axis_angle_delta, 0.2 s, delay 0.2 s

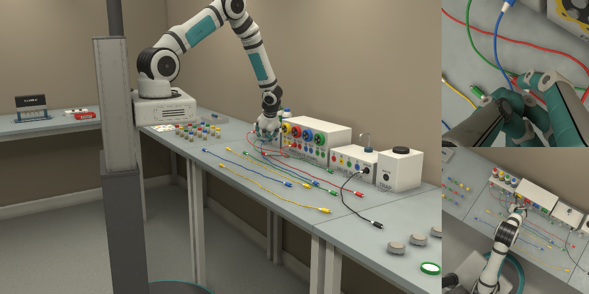R 563 288 74, 8 46 -88, -14 -87 -47, 22, tips 0 31 92, 15 -5 146, -3 -11 125, 8 -13 108, -15 -5 147. Base. Camera -125 -1477 578, 25 93 -27, 96 -27 -3

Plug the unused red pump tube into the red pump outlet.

position: 0.4 -4.4 -2.7; rotation: 0.48 0.07 0.87 22.0; gripper: 3.1; thumb: 0.0 -0.3 0.8; index: 0.0 0.0 0.0; middle: -0.9 -0.7 -1.6; ring: 0.5 -0.5 -1.6; little: 0.0 0.0 0.0
base: 0.0 0.0 0.0
